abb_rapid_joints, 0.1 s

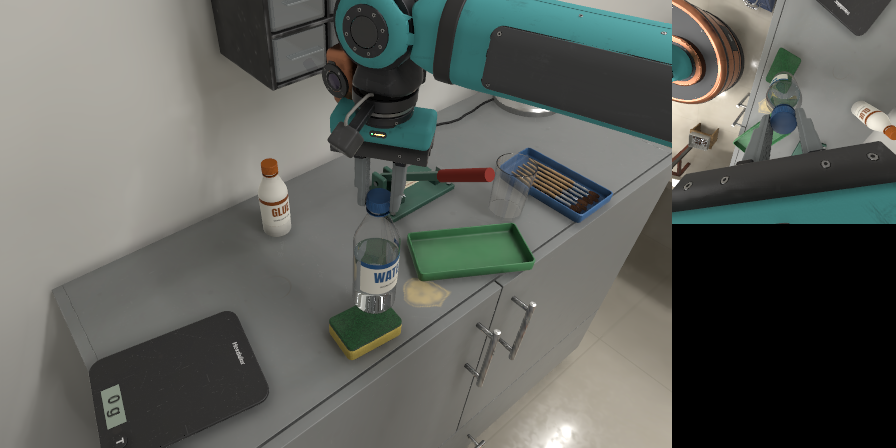R joints -19 -1 90 0 91 74, 616 190 245, 0 0 -100, 82 57 0, 30. Camera 258 520 654, 59 -43 -68, -61 -80 -2
MoveAbsJ [-18.7,-0.8,89.6,0.3,91.2,73.8], vmax, fine, tool0;
g_MoveTo 30.2;

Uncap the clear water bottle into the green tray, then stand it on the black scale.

MoveAbsJ [-14.4,0.2,88.4,0.3,91.4,77.4], vmax, fine, tool0;
g_MoveTo 0.0;
